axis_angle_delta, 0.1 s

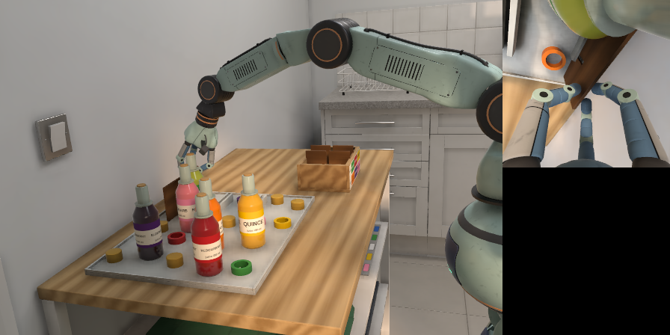R 765 -164 101, 44 -7 -90, 90 1 44, 19, tips 0 -18 146, 15 9 147, -15 9 146. Base. Camera 127 1021 478, 34 -90 -28, -94 -34 -8

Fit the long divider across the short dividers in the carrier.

position: -0.1 0.0 -0.3; gripper: 1.2; thumb: 0.0 0.4 0.0; index: -0.4 -0.2 0.0; middle: 0.4 -0.3 0.0
base: 0.0 0.0 0.0
